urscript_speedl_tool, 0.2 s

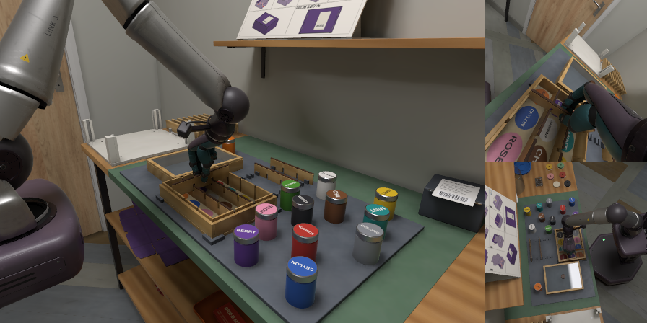R -107 326 716, 1 100 5, -64 -3 77, 1, tips 15 39 124, 22 55 125, 5 55 125, -10 40 66, -21 39 60. Base. Camera 394, 0 37 93, 100 1 0

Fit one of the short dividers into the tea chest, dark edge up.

speedl(in_tool([-0.004, -0.002, 0.023, 0.00, 0.00, 0.00]), a=5)
rq_move(254)
set_thumb([0.000, 0.000, 0.000])
set_index([0.000, 0.000, 0.000])
set_middle([0.000, 0.000, 0.000])
set_ring([0.000, 0.000, 0.000])
set_little([0.000, 0.000, 0.000])
set_base([0.000, 0.000, 0.00])
